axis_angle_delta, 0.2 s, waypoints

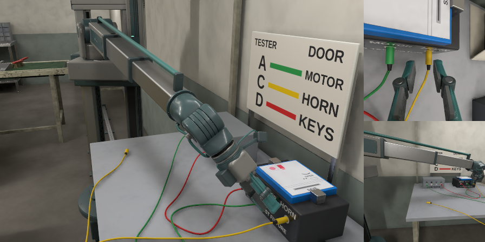R 965 628 81, 19 63 -75, 80 35 49, 28. Base. Camera 1537 462 487, -94 -4 -35, -4 100 0

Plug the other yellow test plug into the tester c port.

position: -4.1 -4.7 2.1; rotation: -0.17 0.33 0.93 8.2
base: 0.0 0.0 0.0
